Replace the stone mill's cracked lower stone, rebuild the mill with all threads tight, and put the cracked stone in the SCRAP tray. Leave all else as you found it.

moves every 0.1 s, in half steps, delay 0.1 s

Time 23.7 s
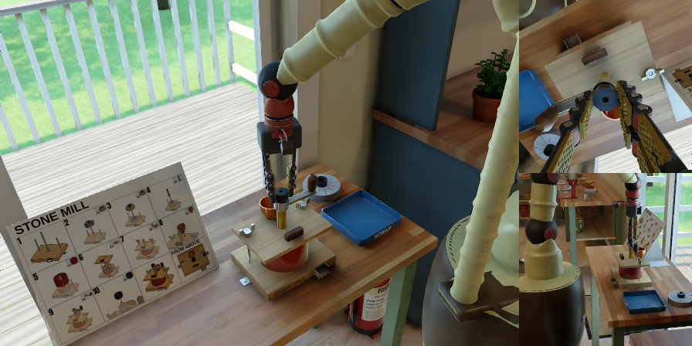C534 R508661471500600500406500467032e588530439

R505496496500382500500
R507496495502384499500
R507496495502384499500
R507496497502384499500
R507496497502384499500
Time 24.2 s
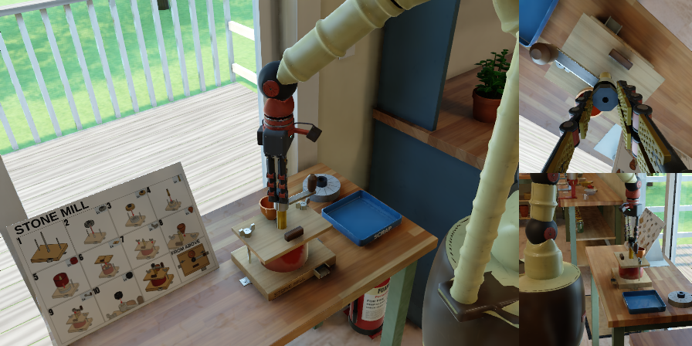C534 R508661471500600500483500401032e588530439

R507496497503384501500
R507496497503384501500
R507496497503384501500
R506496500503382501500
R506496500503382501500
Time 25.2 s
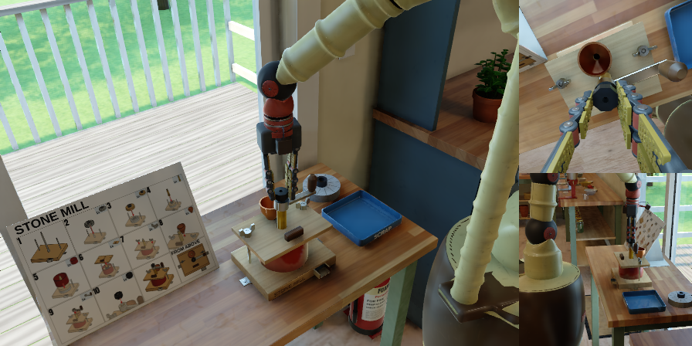C534 R509661470501600500593499536032e588530439

R504496499501390504514
R504496499501430502500
R504496499501474502500
hold
hold
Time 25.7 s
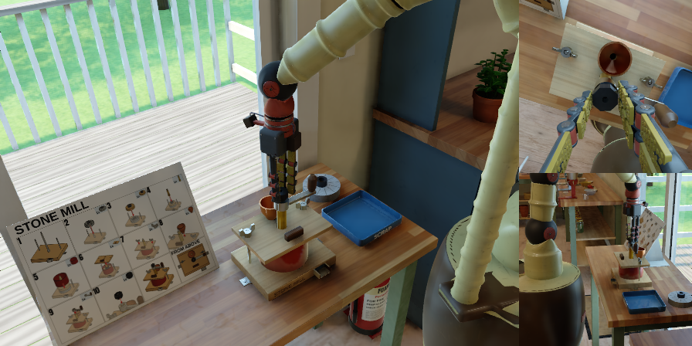C534 R509661471500600500554500584040e588530439

hold
R502496499500508500500
R502496499500546500500
R502496499500588500500
R503496497500610500500
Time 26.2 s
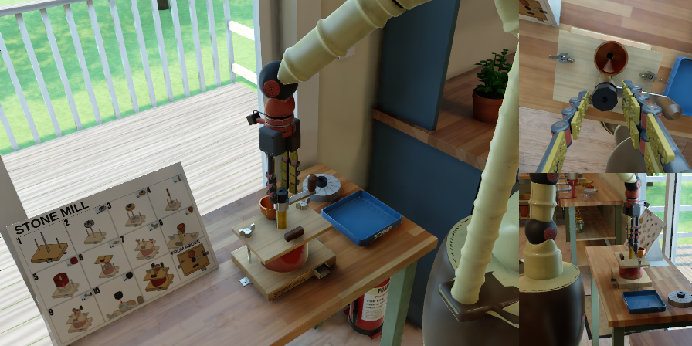C534 R509661471500600500572500570046e588530439

R503496497501616502500
R504496499501616502500
R502498499498616501500
R502498499498614501500
R502498499500614500500
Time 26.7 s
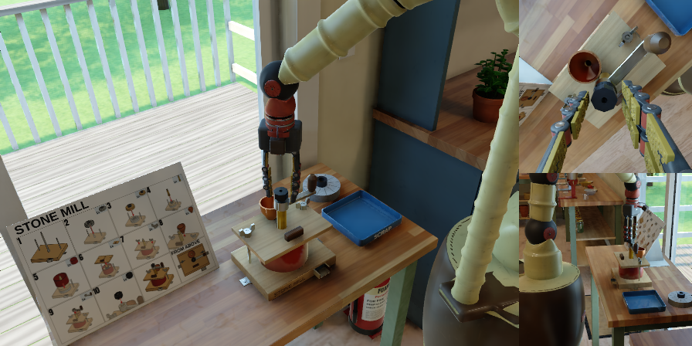C534 R509661471500600500598500482046e589530439

R504496499500614500500
R503496497498616501500
R504496499498616501500
R502496499500614500500
R502496499500614500500
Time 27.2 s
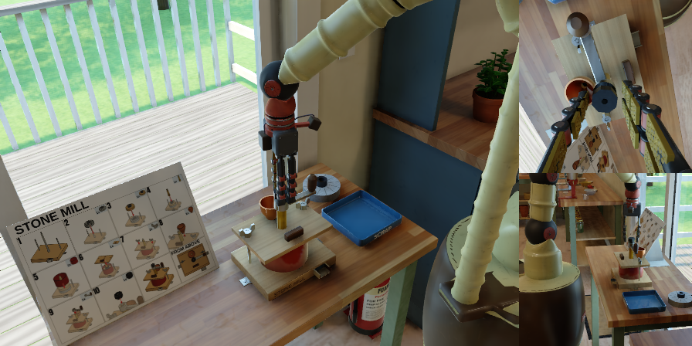C534 R509661471500600500523500403046e589530439

R501496497500616500500
R504496499498616501500
R504496499498614501500
R504496499500614500500
R504496499500614500500
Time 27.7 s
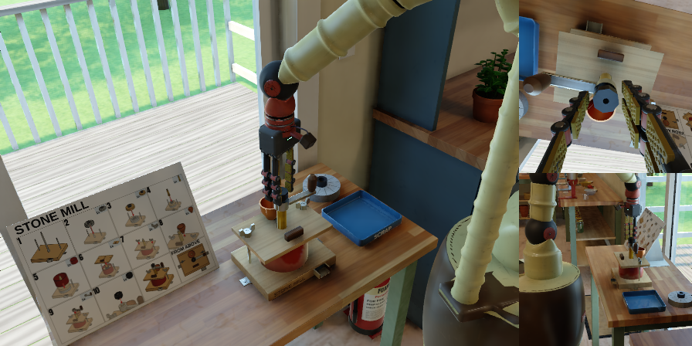C534 R509661471500600500427500432046e589530439

R503498497498616501500
R504498499498616501500
R502496499500614500500
R502496499500614500500
R503496497500616500500
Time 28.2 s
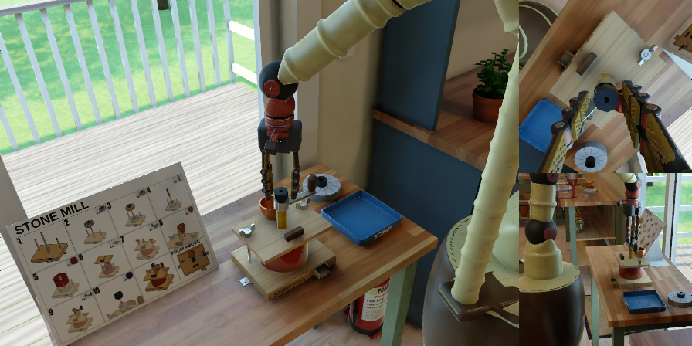C534 R509661471500600500405500531046e588530439

R503496497500616500500
R504496499501614502500
R502496499499606503474
R504496499498568501500
R502496499500526500500
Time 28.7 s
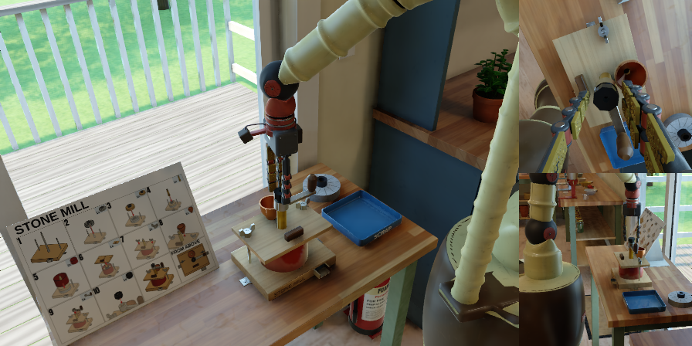C534 R509661471500600500474500597046e589530439

hold
hold
hold
hold
hold
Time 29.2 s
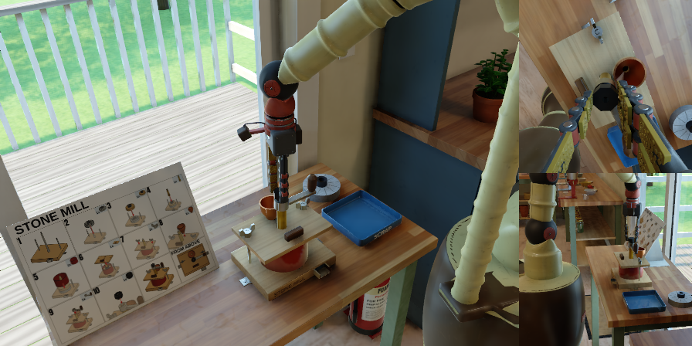C534 R509661471500600500479500598033e589530439

hold
hold
hold
hold
R503496497500454500500
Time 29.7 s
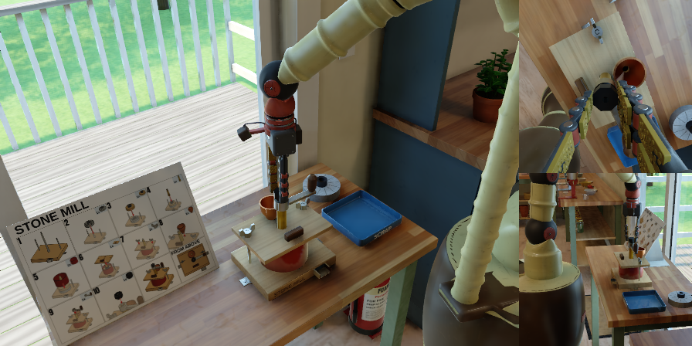C534 R509661471500600500479500598032e589530439

R503496497500406500500
R503496497500386500500
R503496497500384500500
R503496497502384499500
R505496496502384499500
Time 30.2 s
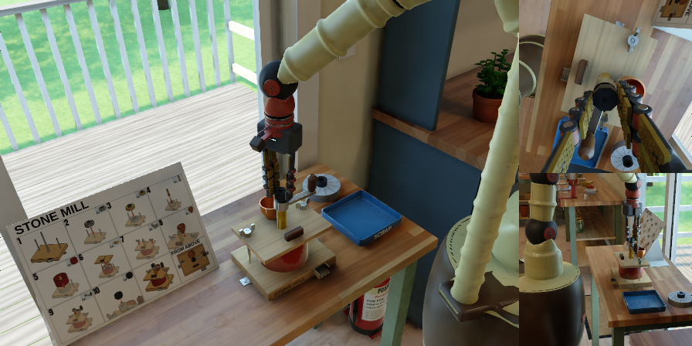C534 R509661471500600500418500557032e589530439

R505496496500386500500
R505496496500386500500
R505496496502384499500
R505496496502384499500
R505496496502384499500
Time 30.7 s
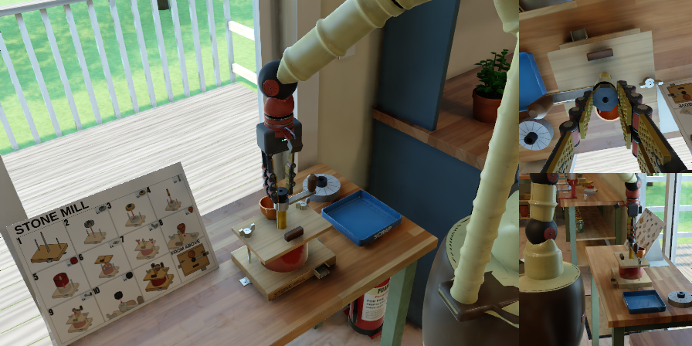C534 R508661471500600500415500447032e589530439

R507496495502386499500
R507496497503386501500
R507496497503384501500
R507496497502384499500
R507496497502384499500
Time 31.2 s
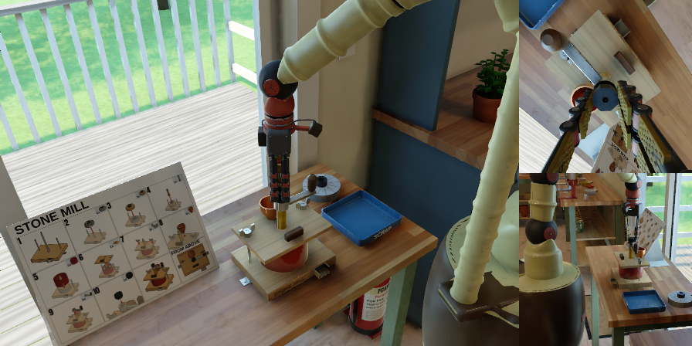C534 R508661471500600500494499400032e589530439

R506496498503386501500
R506496498503386501500
R506496498503384501500
R506496498503384501500
R506496500503384503500
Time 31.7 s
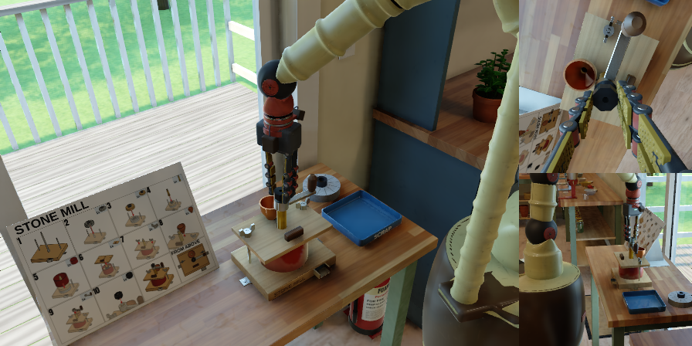C534 R508661471501600499589499455032e588530439

R506496500503384503500
R506496500503384503500
R504496500501386502500
R504496499501386502500
R504496499501392502514
